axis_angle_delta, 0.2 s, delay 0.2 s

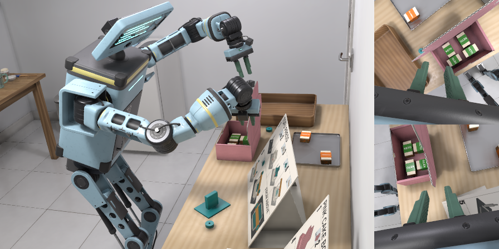R 619 -102 228, 3 53 -85, 100 -4 1, 30. L 576 182 320, 26 -8 -96, -75 -64 -15, 30. Base. Camera 848 -1614 974, -27 86 -43, 96 25 -11

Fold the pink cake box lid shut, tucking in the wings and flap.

right position: 0.0 -0.1 0.0; rotation: 0.28 -0.38 -0.88 0.3
left position: 3.3 8.6 -0.6; rotation: 0.32 0.31 -0.90 24.2
base: 0.0 0.0 0.0
